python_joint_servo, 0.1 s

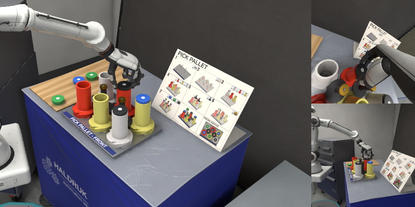R joints -15 5 111 -32 36 26, 636 130 178, 0 0 -100, 100 -7 0, 51, tips 21 28 177, 34 100 178, 9 101 178, -15 61 79, -31 59 72. Torso joints 462. Base. Camera 166 -1123 1053, 36 72 -59, 91 -41 6
arm.servo_j([-0.261, 0.083, 1.934, -0.555, 0.621, 0.454])
arm.gripper.move(0.051)
arm.move_thumb(0.021, 0.028, 0.177)
arm.move_index(0.034, 0.100, 0.178)
arm.move_middle(0.009, 0.101, 0.178)
arm.move_ring(-0.015, 0.061, 0.079)
arm.move_little(-0.031, 0.059, 0.072)
torso.move(0.462)
base.move(0.000, 0.000, 0.000)

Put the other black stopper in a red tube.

arm.servo_j([-0.261, 0.082, 1.934, -0.555, 0.622, 0.454])
arm.gripper.move(0.036)
arm.move_thumb(0.021, 0.034, 0.176)
arm.move_index(0.033, 0.097, 0.178)
arm.move_middle(0.009, 0.098, 0.177)
arm.move_ring(-0.015, 0.062, 0.079)
arm.move_little(-0.030, 0.059, 0.072)
